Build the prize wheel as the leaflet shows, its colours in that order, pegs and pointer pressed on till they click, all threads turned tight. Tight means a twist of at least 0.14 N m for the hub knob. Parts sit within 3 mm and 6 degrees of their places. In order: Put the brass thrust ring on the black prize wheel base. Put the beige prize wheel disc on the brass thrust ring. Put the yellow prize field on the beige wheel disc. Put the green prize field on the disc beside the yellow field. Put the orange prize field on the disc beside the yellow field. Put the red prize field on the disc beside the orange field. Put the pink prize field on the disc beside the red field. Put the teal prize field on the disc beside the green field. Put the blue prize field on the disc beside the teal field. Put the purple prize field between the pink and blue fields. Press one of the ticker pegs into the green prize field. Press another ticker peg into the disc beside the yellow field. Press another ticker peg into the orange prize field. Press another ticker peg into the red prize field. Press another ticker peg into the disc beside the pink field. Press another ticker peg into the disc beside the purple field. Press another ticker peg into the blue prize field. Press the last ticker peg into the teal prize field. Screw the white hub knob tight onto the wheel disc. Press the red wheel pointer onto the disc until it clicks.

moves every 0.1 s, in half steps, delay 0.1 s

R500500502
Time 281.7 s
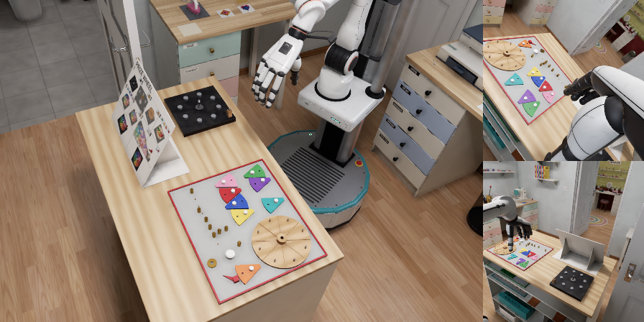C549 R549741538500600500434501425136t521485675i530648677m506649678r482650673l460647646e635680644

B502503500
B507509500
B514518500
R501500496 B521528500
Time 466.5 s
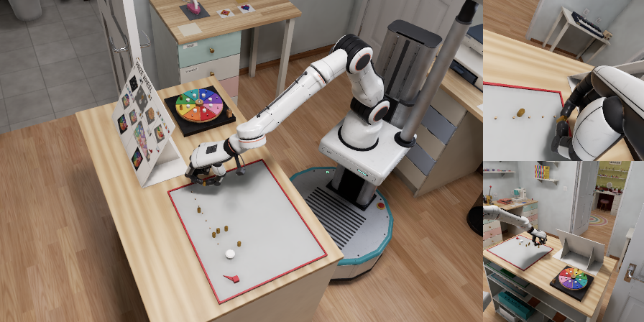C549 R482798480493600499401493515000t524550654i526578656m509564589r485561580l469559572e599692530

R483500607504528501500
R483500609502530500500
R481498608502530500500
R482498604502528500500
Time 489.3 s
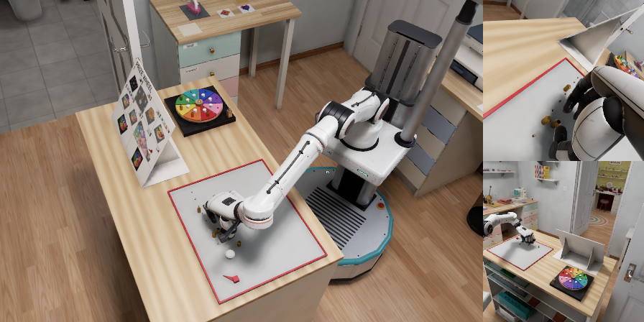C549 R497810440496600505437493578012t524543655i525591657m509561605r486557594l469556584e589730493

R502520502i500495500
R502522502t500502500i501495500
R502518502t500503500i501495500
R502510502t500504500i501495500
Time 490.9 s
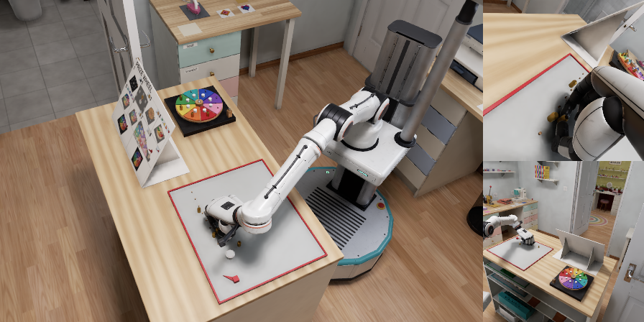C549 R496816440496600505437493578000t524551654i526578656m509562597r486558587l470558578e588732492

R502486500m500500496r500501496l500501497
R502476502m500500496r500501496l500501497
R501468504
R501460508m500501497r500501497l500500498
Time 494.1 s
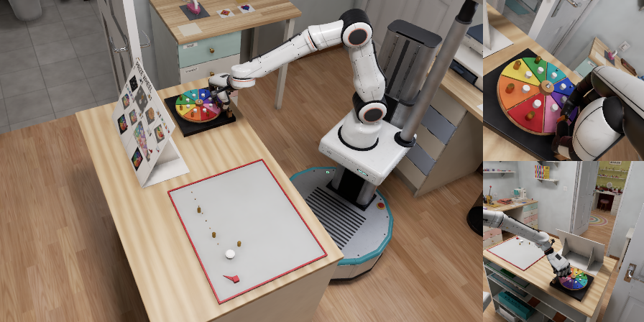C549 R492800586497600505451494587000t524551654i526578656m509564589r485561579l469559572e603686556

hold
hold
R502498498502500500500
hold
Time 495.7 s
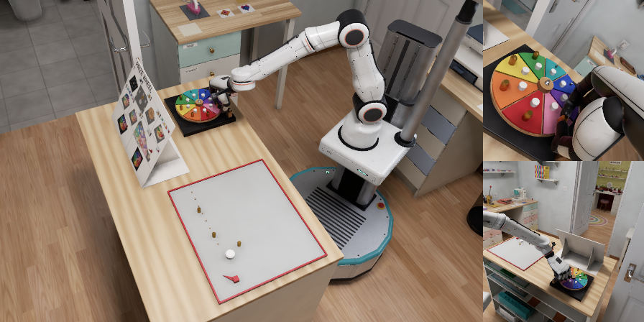C549 R492804586497600506452493587000t525551654i526578656m509564589r485561579l469559572e602686556

hold
R500508500
R500516500
R502520498
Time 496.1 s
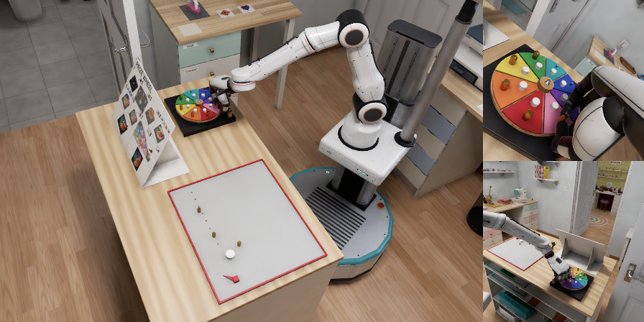C549 R492804586496600506452493587000t525550654i526578656m509564589r485561579l469559572e602686556

R502520500
R502518500
hold
hold
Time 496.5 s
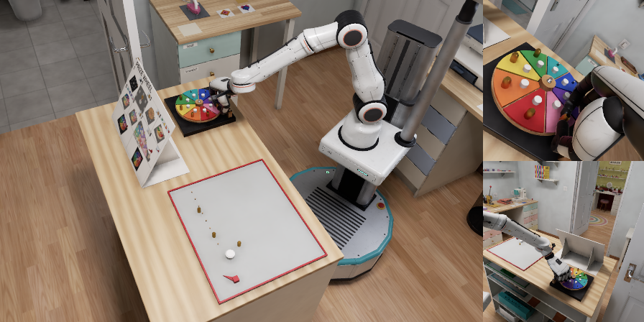C549 R492806586496600506452493587000t525551652i527578655m509564589r485561579l469559572e601687556

R502514498
hold
R502516498
hold
Rt501511497
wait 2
R502518498
R502520498
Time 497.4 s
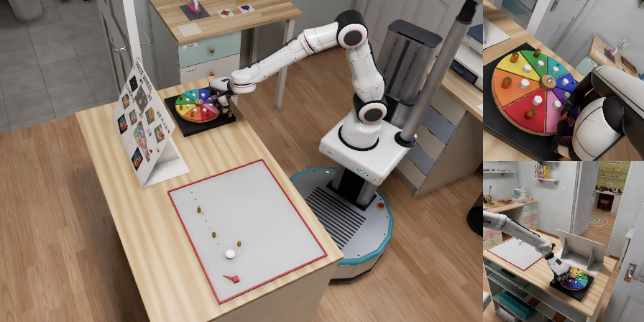C549 R492806586496600506452493587000t525551652i527578655m509564589r485561579l469559572e601687556

hold
hold
R504514501t501505499i501494498
R504508501t501500500i500499500
R504504499t500499500i500501500
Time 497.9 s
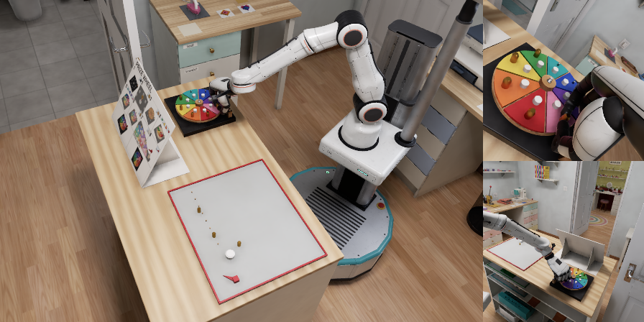C549 R492806586496600506452493587000t525551652i527578655m509564589r485561579l469559572e601687556

R502502498t500499500i500501500
R502500498t500498500i500502500
R502498500t500497500i500502500
R502494500t500497500i500503500
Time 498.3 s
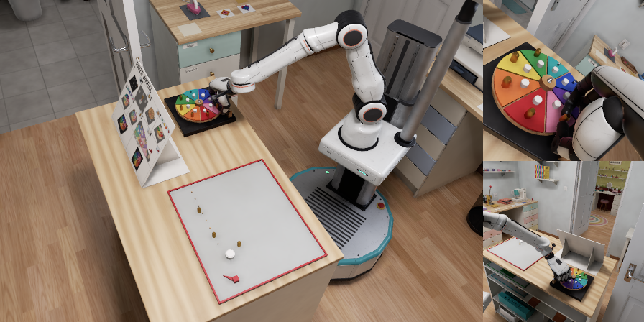C549 R492806586496600506452493587002t525549652i526580655m509564589r485561579l469559572e601687556

R502490500t500497500
R502488498i499502500m500499502r500499501l500499501
R502488498t500500501i499503501m500499508r500499505l501498505
Rt500501502i499503501m500499508r501498505l500498504
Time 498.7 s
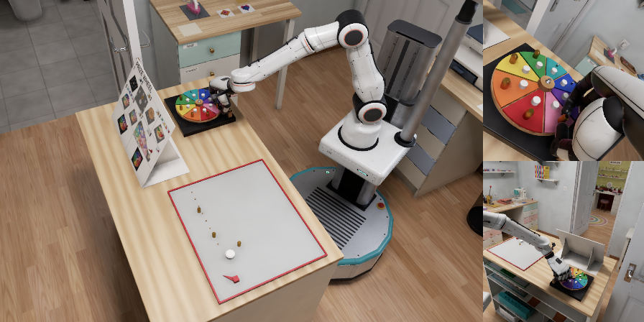C549 R492805586497600506452493587006t525546652i526583655m509564589r485560579l469559572e602686556

R500496500m500500509r501498510l501498508
Ri500502501m500501506r500500506l501499505
Rm500502505r499500505l501500505
Rm500500503r499500503l501500502
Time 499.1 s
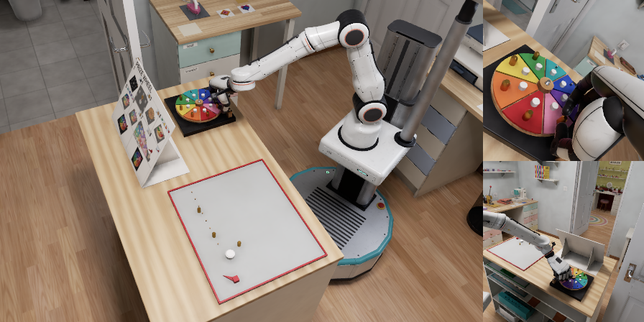C549 R492804586497600506452493587007t525547654i525586656m509563599r486558589l469556580e602686556

Rm500500503r500499504l500500502
R502500498r500500502l500500502
R505500497m500499502r500499502l500500502
hold
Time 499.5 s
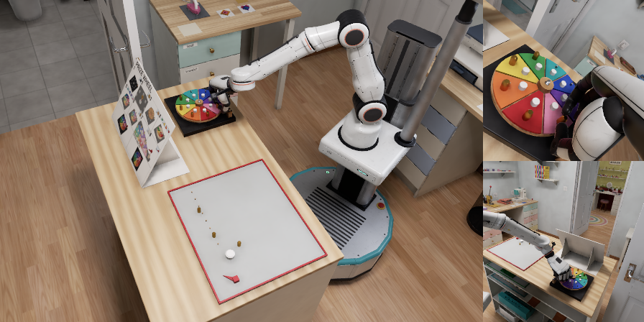C549 R492804586497600506452493587007t525547654i525587657m509563603r486558593l469556583e602686556

Rm500499502l501499501
hold
hold
R500496500t500505500i500495500
R498494502
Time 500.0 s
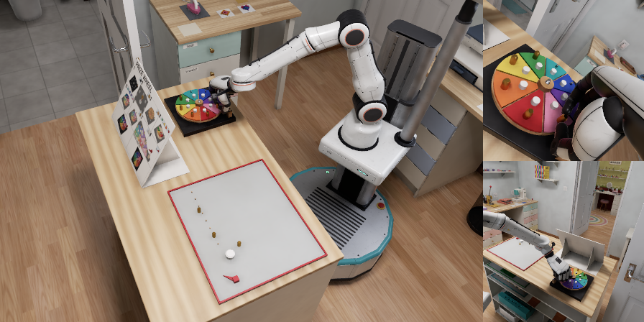C549 R493804586497600506452493587006t525547654i525587657m509562605r486557594l470555585e602686555

Ri500495500
Rt500498500i501495500
Rt500498500i500499499
Rt501503498i501496497m500500498r500500498l500500499
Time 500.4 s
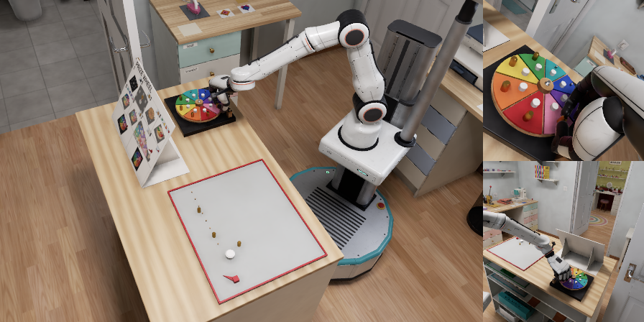C549 R492803586497600506452493587001t525549654i526581657m509562605r486557594l470555585e602686556

Rt501510496i501493496m500499495r500500496l501500496
Rt501513495i502490495r500500496l501501496
Rm500500495r500500496l502501496
Rt501511495i502489495m500500495r500500496l501501496
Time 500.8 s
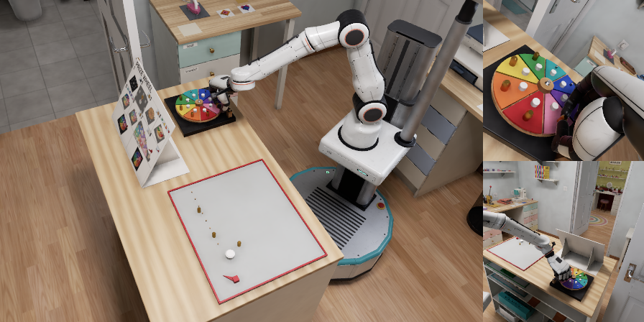C549 R492803586497600506452493587000t525552653i526580656m509561601r486557590l470556581e602686556

Rr500501496
R500504500t502511495m500500496r500501496l500501497
R500510500m500500496r500501496l500501497
R502514500
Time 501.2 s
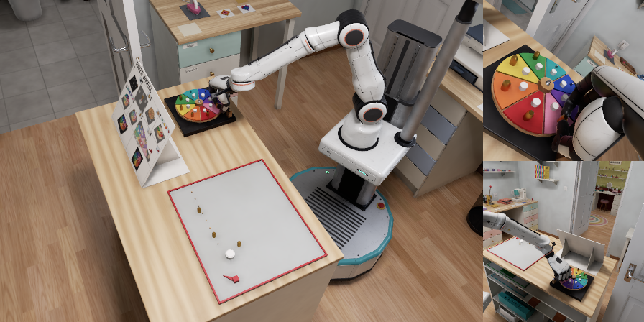C549 R492804586497600506452493587000t524552653i526580656m509561595r486557585l470557577e602686556

R502518500m500500496r500501496l500501497
hold
Ri501490496m500501497r499501497l500501498
Rt502511496m500502498r499502498l500501498
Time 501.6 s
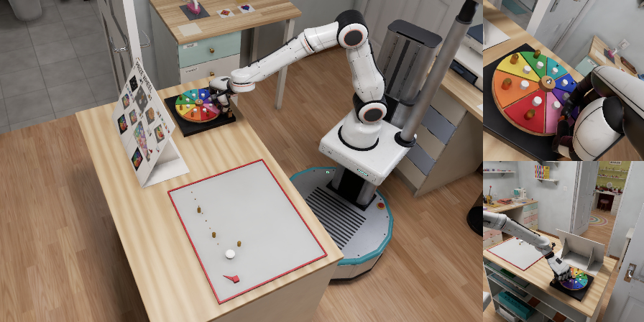C549 R492805586496600506452493587000t524552653i526579655m509562591r486558581l469558573e601687556

hold
Rt501509497i501493497
R502506498t501503499i501497499m500499500r500499500l500500501
R502502500t500499500i500501500m500499501r500499501
R502500500t500498500
